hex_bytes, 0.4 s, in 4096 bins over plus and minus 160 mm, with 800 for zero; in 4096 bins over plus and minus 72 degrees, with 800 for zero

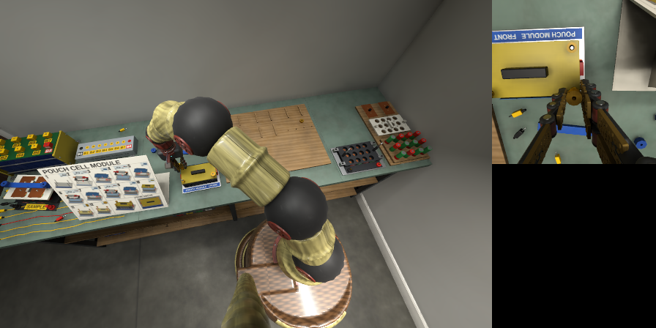R -319 844 411, 0 100 0, -98 0 -21, 22. Camera 942, 0 89 45, 100 0 0

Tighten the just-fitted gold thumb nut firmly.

8027FF803802802C33B90
